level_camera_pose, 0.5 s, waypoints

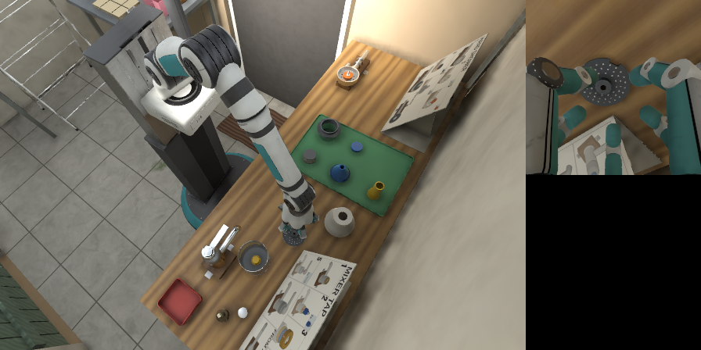R 38 976 287, 0 100 1, 78 0 -62, 59, tips 0 -37 146, 36 -12 146, 22 30 146, -22 30 147, -37 -12 146. Base. Camera 1066, -8 90 44, 100 8 0
R509744322500600501578500438059t500500500i500500500m500500500r500500500l500500500 B500500500

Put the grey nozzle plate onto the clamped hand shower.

R507747315500600501578500437060l500500501
